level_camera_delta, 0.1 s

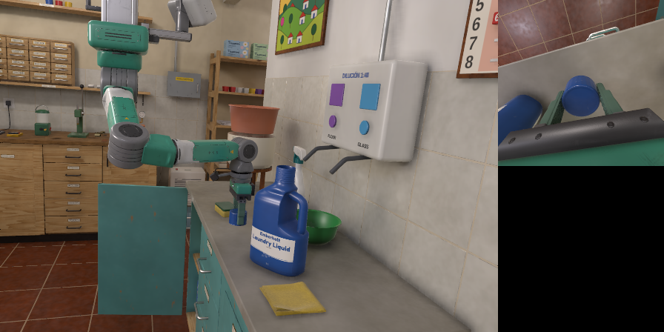R -4 400 1145, 1 100 -1, -25 1 97, 57. Base. Camera 1311, 2 20 98, 100 -8 0

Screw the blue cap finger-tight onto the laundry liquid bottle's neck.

R511449487500504501490 B500500500
